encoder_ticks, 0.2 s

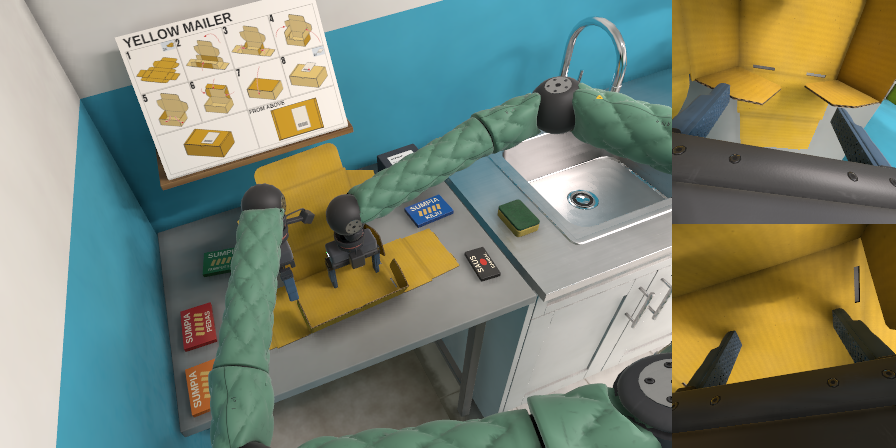R joints 88 -3 -104 78 90 -76 92, 733 292 15, 0 0 -100, -20 -98 0, 99. L joints 61 59 -57 99 78 -104 -67, 759 453 102, -10 3 -99, -97 20 11, 109. Torso joints 740. Base. Camera 70 628 956, 64 -29 -71, -52 -84 -12
3045,2019,867,2931,3075,1182,3092,99,2739,2724,1394,3173,2940,863,1288,109,740,0,0,2048

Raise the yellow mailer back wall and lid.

3041,2010,858,2915,3079,1168,3088,99,2735,2724,1390,3170,2947,853,1288,109,738,0,0,2048
